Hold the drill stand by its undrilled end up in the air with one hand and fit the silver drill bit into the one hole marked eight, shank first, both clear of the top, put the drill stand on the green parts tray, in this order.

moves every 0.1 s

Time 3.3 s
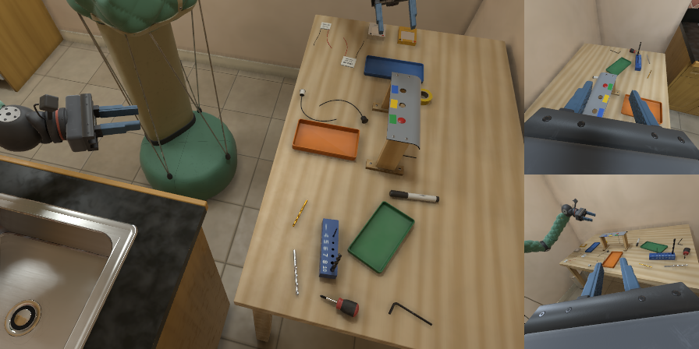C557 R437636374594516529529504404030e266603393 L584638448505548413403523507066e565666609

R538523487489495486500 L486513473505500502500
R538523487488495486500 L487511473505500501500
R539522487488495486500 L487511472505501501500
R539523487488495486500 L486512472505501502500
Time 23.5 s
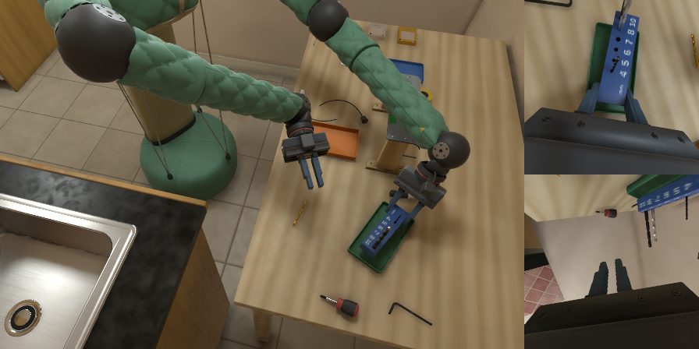C557 R531681359521522405598500522014e430585374 L587711353463585463429499570042e544650485

L497509503499500501500
L497502503
hold
hold
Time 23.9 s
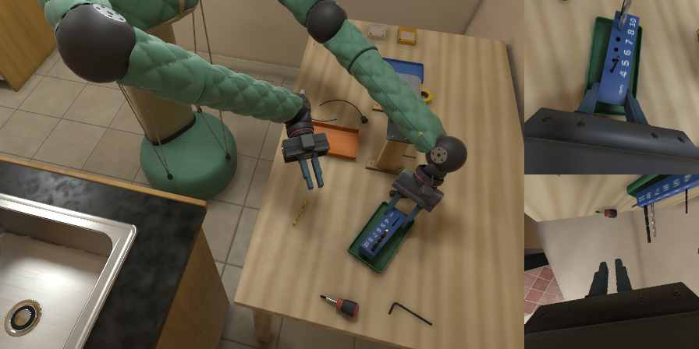C557 R531681359521522405598500522014e430585374 L586714353462585463429499570042e543651484

hold
hold
hold
hold
L498495504
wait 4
L497496504
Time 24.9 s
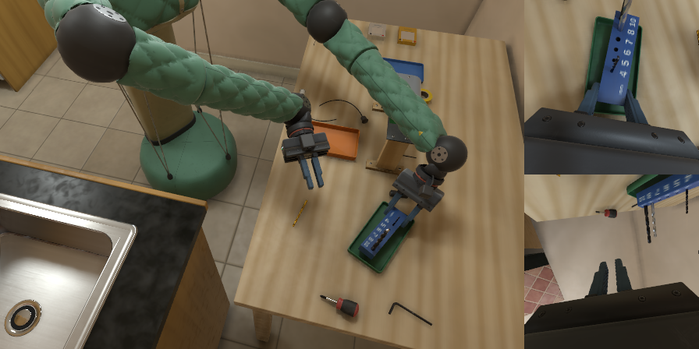C557 R531681359521522405598500522014e430585374 L587714353462585463429499570042e543651484

L497498504
L498499504
L498500504
L498500504
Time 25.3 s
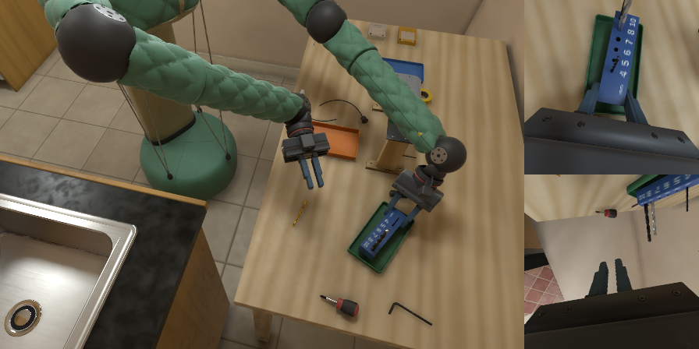C557 R531681359521522405598500522014e430585374 L587715353462585463429499570042e543651483

L497500504498500501500
L497499504
L497500505
L497499505
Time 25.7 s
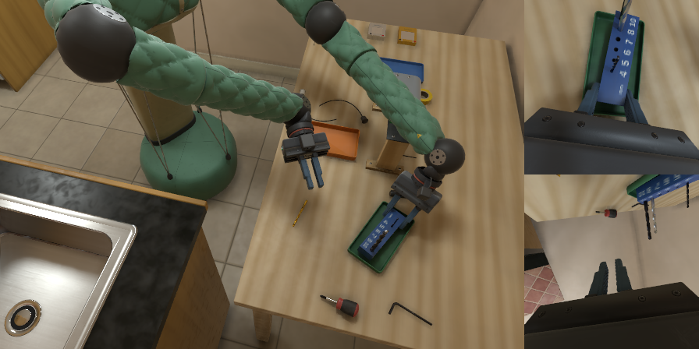C557 R531681359521522405598500522014e430585374 L587717353462584462429499570042e542651483

L497499505
L497499504
L497495504
hold
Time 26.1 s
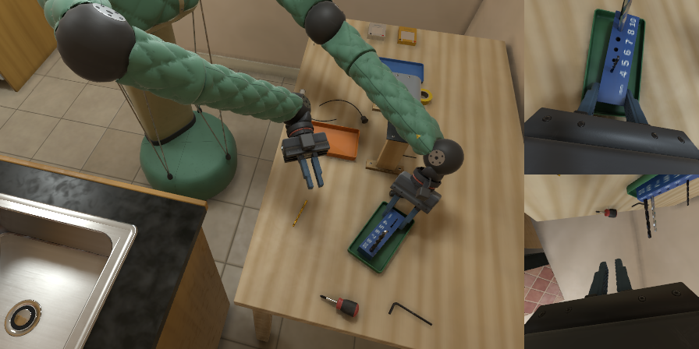C557 R531681359521522405598500522014e430585374 L587718353462584462429500570042e542652483

hold
hold
hold
hold
R499498501500500500540 L497496504500500500513
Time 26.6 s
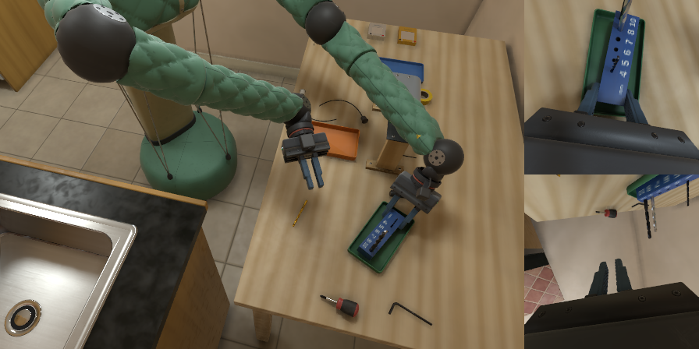C557 R531681359521522405598500522014e430585374 L587718353462584462429499570042e542652484

R499498501500500500540
R499498501500500500540
hold
hold
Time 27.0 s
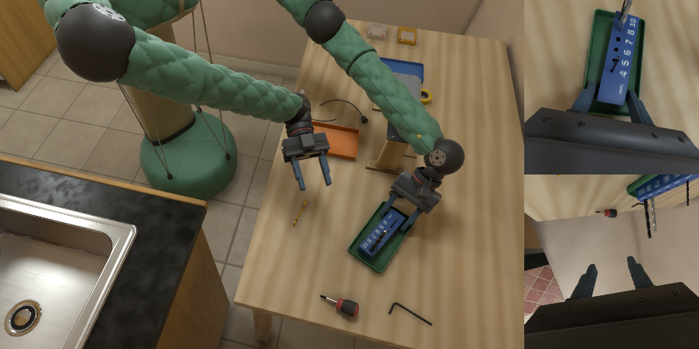C557 R531681359521522405598500522054e430585374 L587718353462584462429499570055e542651483

hold
hold
hold
hold
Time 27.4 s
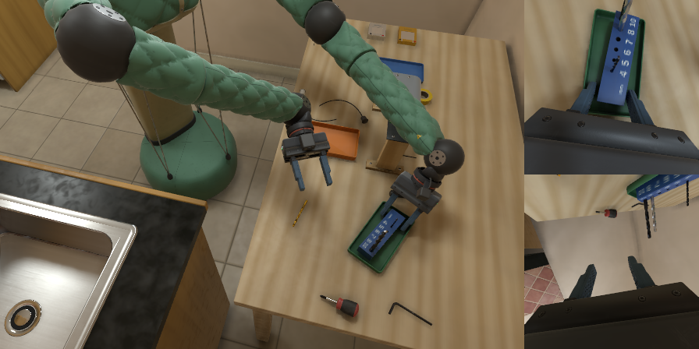C557 R531681359521522405598500522057e430585374 L587718353462584462429499570055e542651483

L498494504
L499490505
L500484506
L502480509
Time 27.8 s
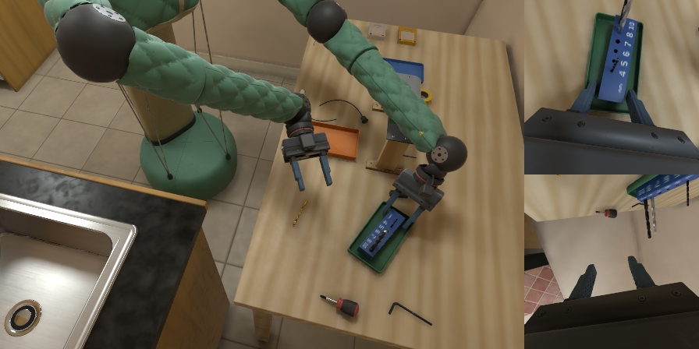C557 R531681359521522405598500522057e430585374 L588714354462584462429499570055e543651484

L504474509
L505471509
L507468509
L507466510
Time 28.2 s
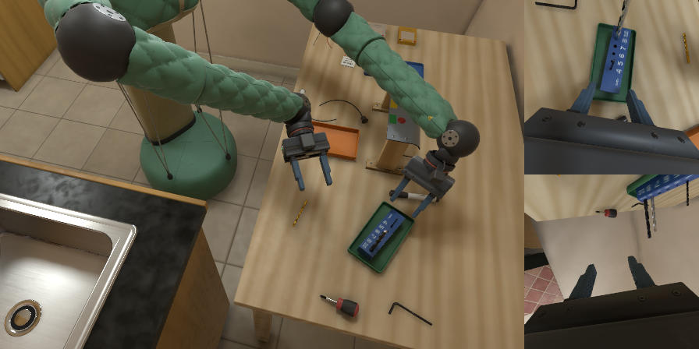C557 R531681359521522405598500522057e430585374 L591703357462584462429499570055e548650489

L508463511
L508462511
L508463510
L507468509
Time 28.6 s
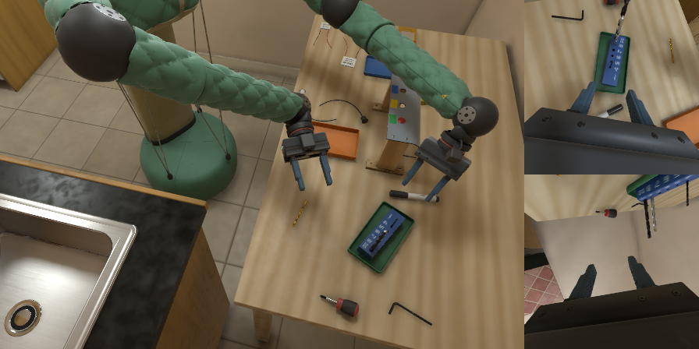C557 R531681359521522405598500522057e430585374 L595689361462584462429499570055e554646494

L504477507
L502486505
L499492502
hold
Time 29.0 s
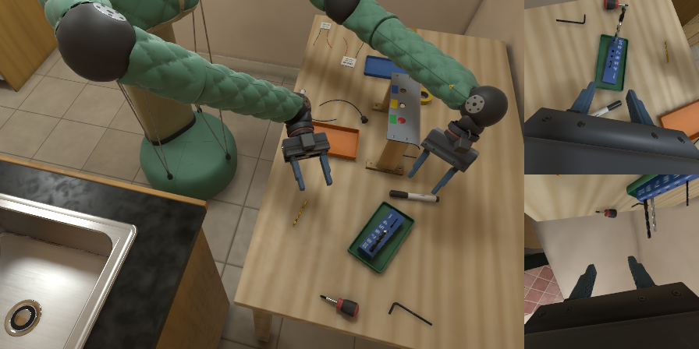C557 R531681359521522405598500522057e430585374 L596684362462584462429499570055e556644496

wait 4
R498499500
R498499499
hold
L497498501
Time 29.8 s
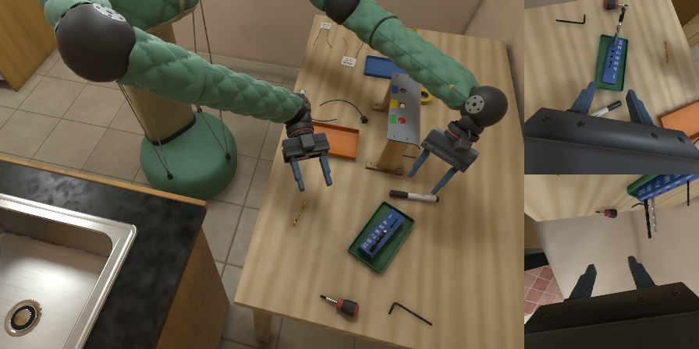C557 R531681359521522405598500522057e430585374 L596684362462584462429499570055e556644496

hold
hold
L499498501
hold
hold
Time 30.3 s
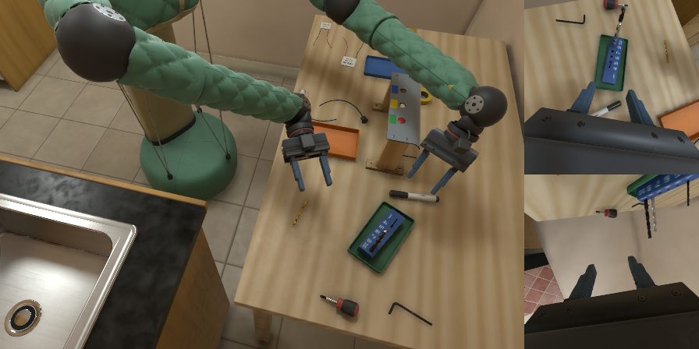C557 R531681359521522405598500522057e430585374 L596684362462584462429499570055e556644496

hold
hold
hold
hold
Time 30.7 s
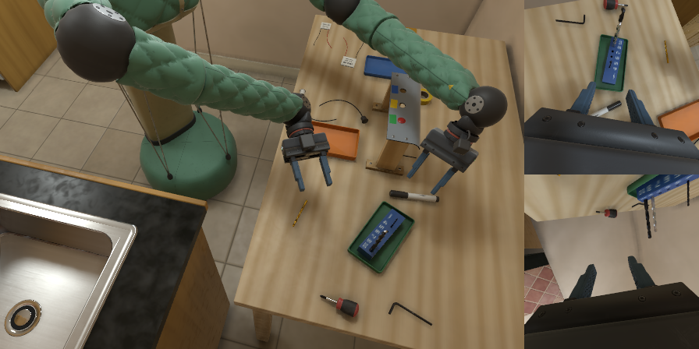C557 R531681359521522405598500522057e430585374 L596684362462584462429499570055e556644496

hold
hold
hold
hold
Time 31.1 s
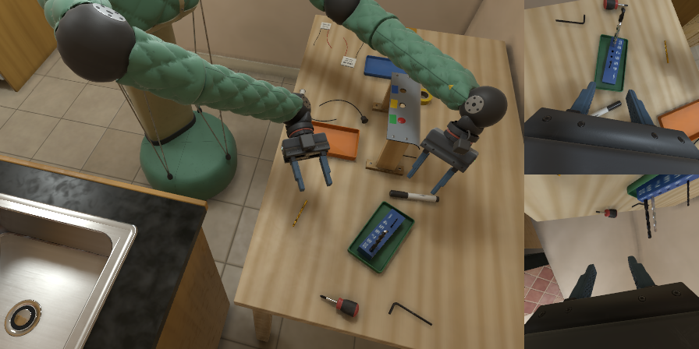C557 R531681359521522405598500522057e430585374 L596684362462584462429499570055e556644496

done
